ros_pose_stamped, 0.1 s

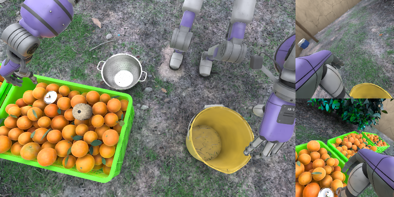R 538 -641 420, 9 3 -99, 36 -93 0, 42, tips 15 19 124, 21 76 125, 4 76 125, -12 77 122. L 540 120 571, 0 1 -100, -99 -14 0, 96, tips 15 12 123, 21 -106 124, 4 -106 125, -13 -107 122. Camera 684 -121 1029, -32 -8 -94, -27 96 1
right_pose: {position: {x: 0.5383, y: -0.6411, z: 0.4204}, orientation: {x: -0.982, y: -0.184, z: -0.050, w: 0.008}}
right_gripper: {position: 0.0421}
right_thumb: {thumb_x: 0.0150, thumb_y: 0.0185, thumb_z: 0.1243}
right_index: {index_x: 0.0210, index_y: 0.0755, index_z: 0.1252}
right_middle: {middle_x: 0.0040, middle_y: 0.0757, middle_z: 0.1252}
right_ring: {ring_x: -0.0124, ring_y: 0.0766, ring_z: 0.1217}
left_pose: {position: {x: 0.5398, y: 0.1202, z: 0.5712}, orientation: {x: -0.754, y: 0.656, z: 0.001, w: 0.003}}
left_gripper: {position: 0.0960}
left_thumb: {thumb_x: 0.0151, thumb_y: 0.0120, thumb_z: 0.1231}
left_index: {index_x: 0.0211, index_y: -0.1057, index_z: 0.1242}
left_middle: {middle_x: 0.0040, middle_y: -0.1062, middle_z: 0.1253}
left_ring: {ring_x: -0.0125, ring_y: -0.1069, ring_z: 0.1215}

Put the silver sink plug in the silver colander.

right_pose: {position: {x: 0.5383, y: -0.6421, z: 0.4154}, orientation: {x: -0.982, y: -0.184, z: -0.050, w: 0.008}}
right_gripper: {position: 0.0422}
right_thumb: {thumb_x: 0.0153, thumb_y: 0.0184, thumb_z: 0.1242}
right_index: {index_x: 0.0210, index_y: 0.0759, index_z: 0.1253}
right_middle: {middle_x: 0.0041, middle_y: 0.0758, middle_z: 0.1252}
right_ring: {ring_x: -0.0125, ring_y: 0.0765, ring_z: 0.1217}
left_pose: {position: {x: 0.5397, y: 0.1201, z: 0.5662}, orientation: {x: -0.754, y: 0.657, z: 0.001, w: 0.003}}
